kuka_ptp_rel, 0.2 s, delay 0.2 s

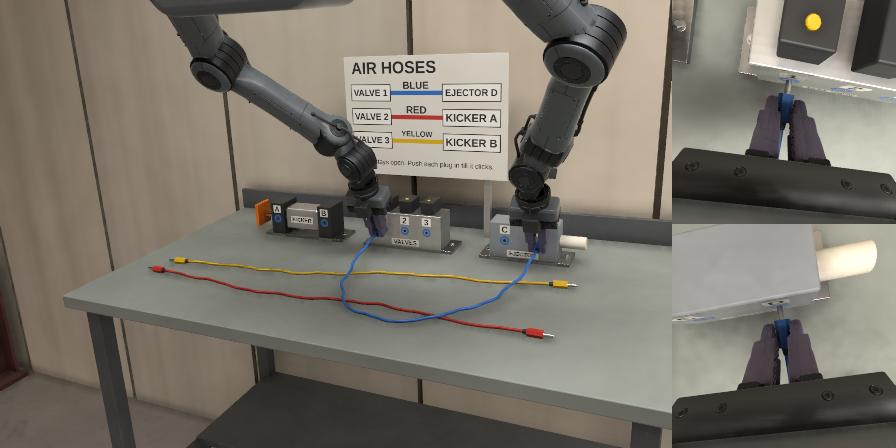R joints 33 38 -75 65 -18 -27 -96, 520 -297 910, 44 2 -90, 5 -100 1, 14. L joints 41 15 -93 61 -20 -44 -71, 502 77 910, 45 2 -89, 5 -100 0, 14. Torso joints 736. Base. Camera -869 -630 1420, 82 49 -30, 50 -87 -6

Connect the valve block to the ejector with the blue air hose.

R: GRIP(0.0)
L: GRIP(0.0)
